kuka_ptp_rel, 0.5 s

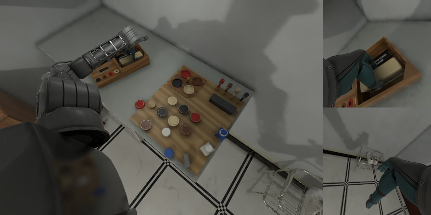R joints -54 54 47 131 58 -58 14, 367 -466 929, 0 0 -100, 100 0 0, 96, tips 15 -12 123, 21 106 124, 4 106 125, -13 107 122. L joints -39 45 46 94 24 -86 80, 208 761 830, -2 -9 -100, 27 -96 8, 25, tips 16 -19 125, 16 -74 126, 6 -45 62, -10 -43 55. Torso joints 356. Base. Head 72 64. Camera 179 59 1499, 14 42 -90, 95 -31 0

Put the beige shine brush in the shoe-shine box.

R: PTP_REL {A1 -0.03, A2 -0.02, A3 -0.12, A4 -0.07, A5 -0.09, A6 0.13, A7 -0.04}
L: PTP_REL {A1 -0.15, A2 0.27, A3 -1.05, A4 -0.79, A5 0.13, A6 1.09, A7 0.79}
L: GRIP(9.9)
SET_torso({t1 1.0})
